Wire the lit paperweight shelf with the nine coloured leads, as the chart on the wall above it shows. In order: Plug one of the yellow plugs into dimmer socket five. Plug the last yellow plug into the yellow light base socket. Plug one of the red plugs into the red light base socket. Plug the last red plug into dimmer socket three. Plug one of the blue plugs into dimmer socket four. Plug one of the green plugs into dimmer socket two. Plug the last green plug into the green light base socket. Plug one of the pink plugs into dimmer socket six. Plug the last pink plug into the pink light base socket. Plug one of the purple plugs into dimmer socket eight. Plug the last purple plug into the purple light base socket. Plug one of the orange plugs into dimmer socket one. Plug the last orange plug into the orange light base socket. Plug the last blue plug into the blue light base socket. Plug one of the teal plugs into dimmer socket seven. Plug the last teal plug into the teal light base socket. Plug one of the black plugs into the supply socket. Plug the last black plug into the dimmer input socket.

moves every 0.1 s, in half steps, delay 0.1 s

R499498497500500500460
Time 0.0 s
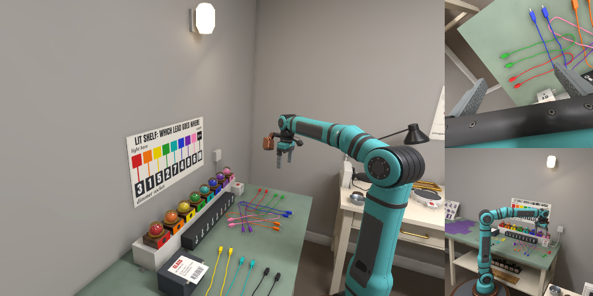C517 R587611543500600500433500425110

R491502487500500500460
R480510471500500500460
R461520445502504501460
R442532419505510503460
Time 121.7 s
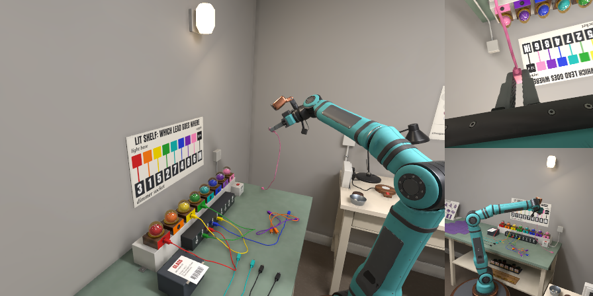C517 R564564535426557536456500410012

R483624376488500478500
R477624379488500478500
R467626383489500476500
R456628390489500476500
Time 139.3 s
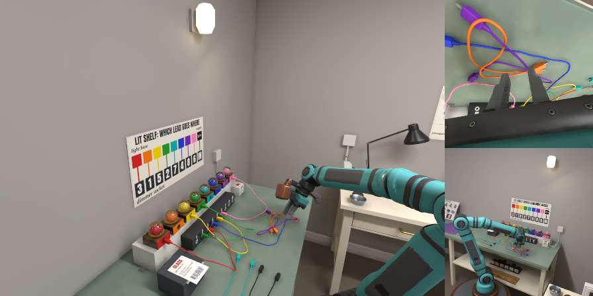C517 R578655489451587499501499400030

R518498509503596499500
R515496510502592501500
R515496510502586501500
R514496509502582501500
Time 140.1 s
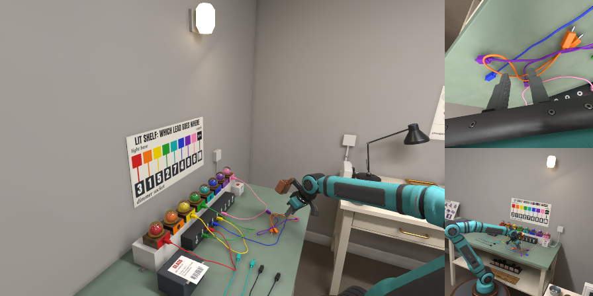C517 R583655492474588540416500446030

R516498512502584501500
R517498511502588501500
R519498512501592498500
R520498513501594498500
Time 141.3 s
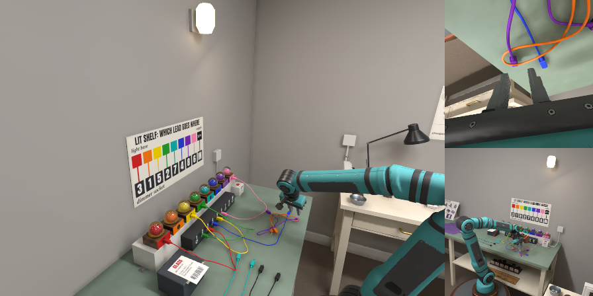C517 R593656499533588536427499568030

hold
hold
hold
R493500489491504511485
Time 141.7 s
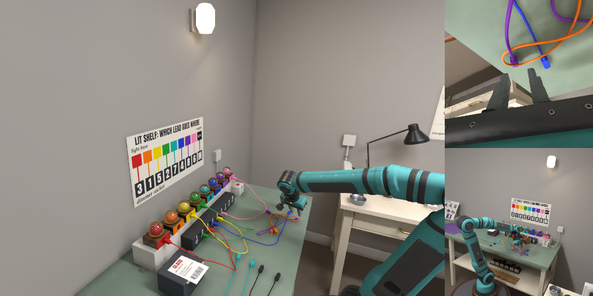C517 R595658500533588535428500569030

R485500479480506521500
R479500473471510531500
R478500472465510537500
R476508471465510537500
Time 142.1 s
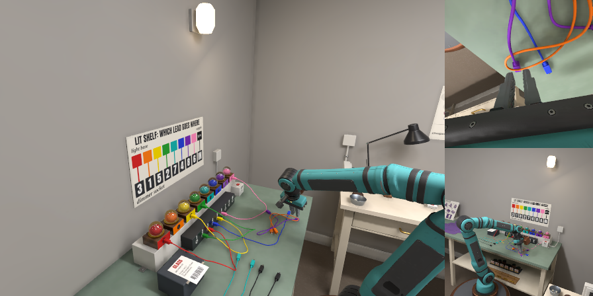C517 R593658497526593526430500571015

R476516471469508535500
R483524478479506522500
R490524486490504512485
R496518495
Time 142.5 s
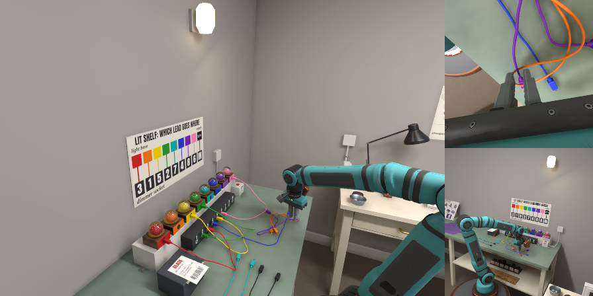C517 R589661493508599507434500575015

hold
hold
hold
R501498498
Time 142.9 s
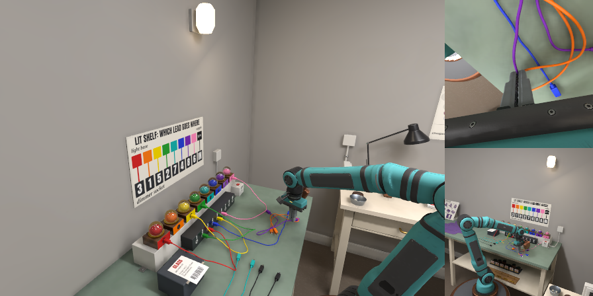C517 R588663492507600506434500575002

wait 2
R496476491
R491458480501496498500
R482448461507488493500
R478456441514480485500
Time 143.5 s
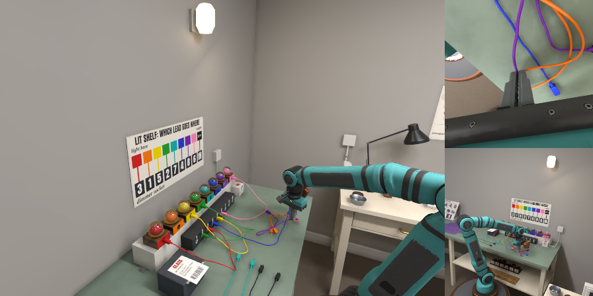C517 R587659491507600507433500575002

R473472431519474481500
R474490429522472481500
R474502429523472482500
R474512432523472482500
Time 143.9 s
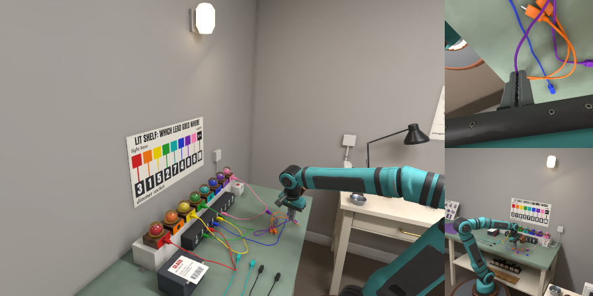C517 R583655480516597520423500564002

R475518435522470483500
R476536445521474485500
R478554453519476488500
R482560468
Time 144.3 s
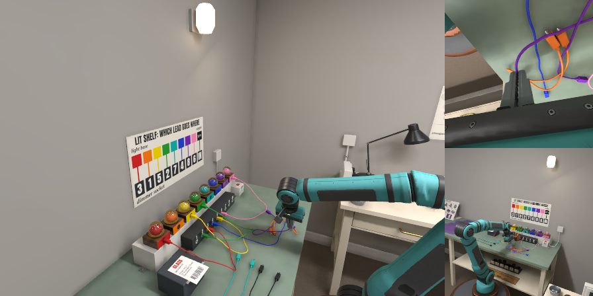C517 R579659470521591536414500551002

R488556481507492497500
R494538491
R498520496500498500520
hold
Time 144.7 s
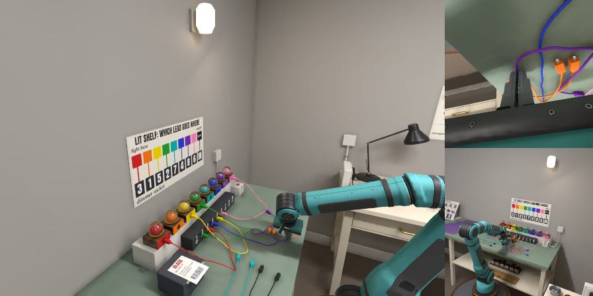C517 R576667466521589541412500547002

hold
hold
R500496500
R500486500
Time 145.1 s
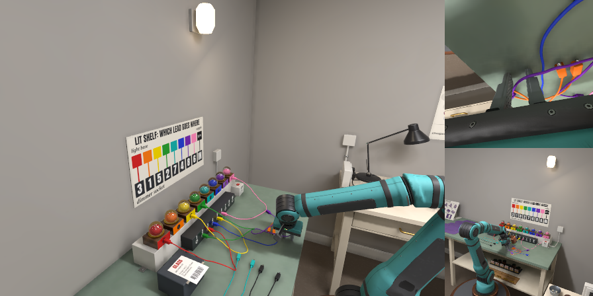C517 R576668466521589540411500546022

R500472500
R501454498
R501440498
R501446498
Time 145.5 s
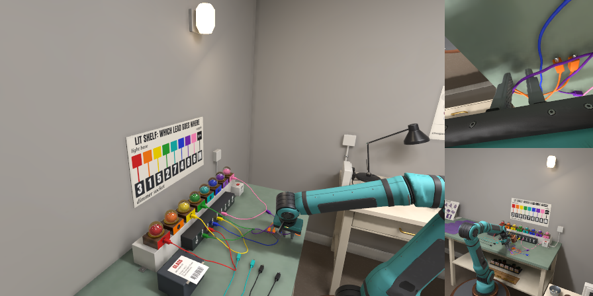C517 R576664466521589540411500546022

hold
hold
hold
hold
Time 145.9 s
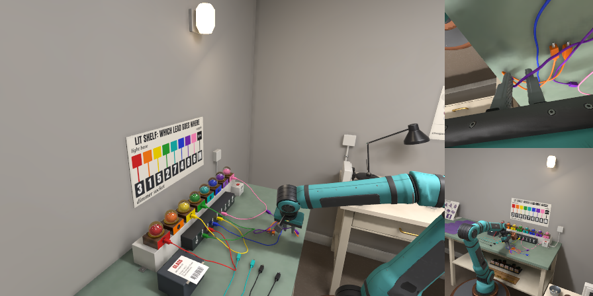C517 R576658466521589540411500546022

hold
R511490512496508502508
R523480524492518505500
R534470536489528507500
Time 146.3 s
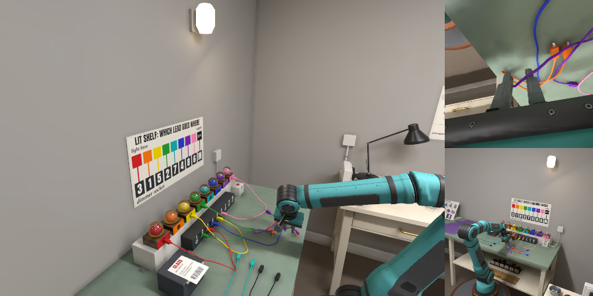C517 R577658467521589540412500547028

R538468541486534510500
R536470537487530509500
R530476528491522506500
R518484516
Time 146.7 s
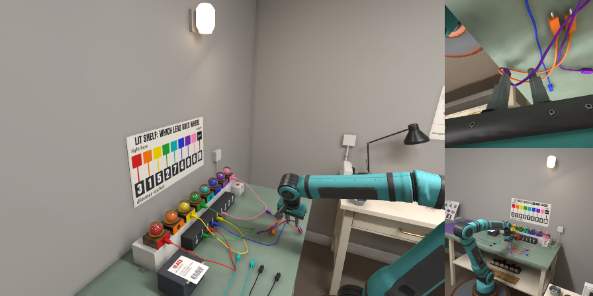C517 R583653474522593528422500563030

R509492508
R503496502500502500500
R502498501
hold
